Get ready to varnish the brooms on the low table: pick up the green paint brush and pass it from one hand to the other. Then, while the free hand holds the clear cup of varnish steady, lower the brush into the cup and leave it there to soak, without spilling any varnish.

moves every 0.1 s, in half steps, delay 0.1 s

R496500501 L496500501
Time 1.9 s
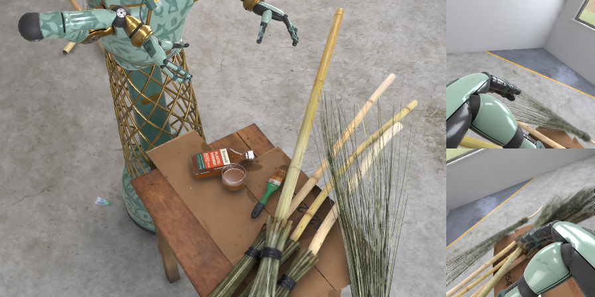C550 R468783562584550519507526404081t513490603i518589604m503590605e376752565 L527786582502548412403481487081t513510603i518411604m503411605e534777659

Lm500501500
Li498500500m500516499
R498500501 L498498501i496500500m500537488
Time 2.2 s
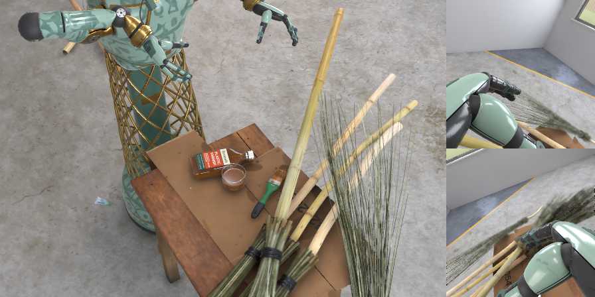C550 R468783562584550519506526404081t513490603i518589604m503590605e376752565 L527786582502548412403481487081t513510603i518411604m503412605e534777659

Li496500500m501546468
Li497500500m502534463
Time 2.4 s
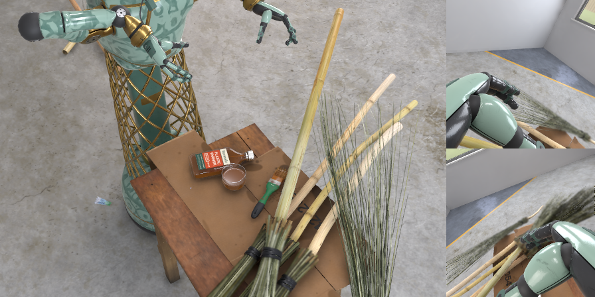C550 R468783562584550519506526404081t513490603i518589604m503590605e376752565 L527786582502548412403481487073t513510603i515411604m503439599e534777659

hold
hold
